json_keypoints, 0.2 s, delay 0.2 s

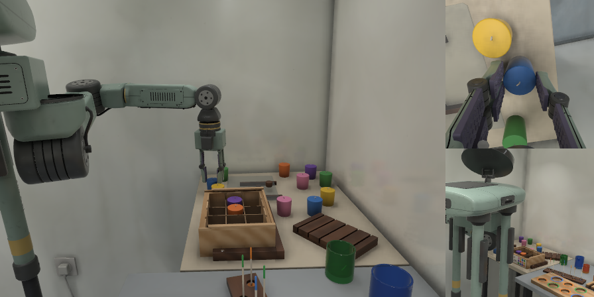R 617 187 54, 0 0 -100, -81 59 0, 37. Base. Camera 301 -653 386, 37 89 -26, 92 -40 -4
{"arm": {"points": [616.9, 186.9, 174.4, 640.5, 170.3, 54.5, 594.3, 203.9, 54.3]}, "base": [0.0, 0.0, 0.000]}

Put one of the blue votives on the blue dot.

{"arm": {"points": [616.7, 186.9, 189.4, 638.1, 172.0, 69.5, 596.6, 202.2, 69.3]}}
